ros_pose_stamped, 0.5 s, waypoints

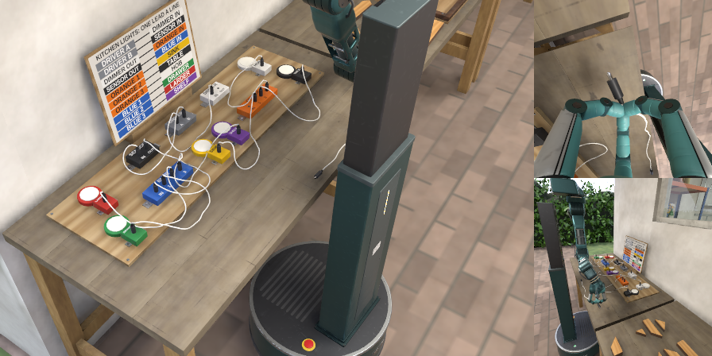R 103 -459 93, -3 5 -100, -75 66 5, 0, tips 0 -6 136, 7 4 138, -7 4 138. Base. Camera -622 1167 1346, 42 -56 -71, -80 -61 1
pose: {position: {x: 0.1031, y: -0.4595, z: 0.0925}, orientation: {x: 0.413, y: -0.910, z: -0.028, w: 0.006}}
gripper: {position: 0.0000}
thumb: {thumb_x: 0.0000, thumb_y: -0.0056, thumb_z: 0.1364}
index: {index_x: 0.0065, index_y: 0.0038, index_z: 0.1377}
middle: {middle_x: -0.0075, middle_y: 0.0043, middle_z: 0.1380}
base: {forward: 0.0000, left: 0.0000, turn_left: 0.000}

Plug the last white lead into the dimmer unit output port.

pose: {position: {x: 0.1989, y: -0.3903, z: 0.1350}, orientation: {x: 0.671, y: -0.734, z: -0.097, w: 0.046}}
gripper: {position: 0.0268}
thumb: {thumb_x: 0.0000, thumb_y: 0.0175, thumb_z: 0.1142}
index: {index_x: -0.0226, index_y: -0.0128, index_z: 0.1006}
middle: {middle_x: 0.0216, middle_y: -0.0122, middle_z: 0.1008}
base: {forward: 0.0001, left: 0.0000, turn_left: 0.001}
